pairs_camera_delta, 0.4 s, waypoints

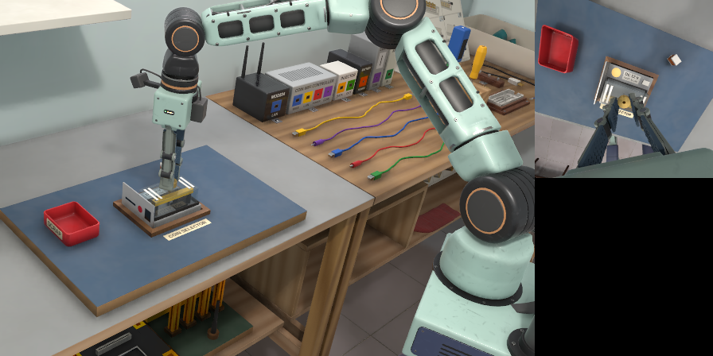R -182 -6 1238, -16 84 51, 18 -48 86, 25. Camera 757, 15 -85 -50

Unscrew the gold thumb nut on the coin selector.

position x=-1 y=+2 z=+1 rotation rx=+0.1 ry=-0.8 rz=-0.5 grip=+10
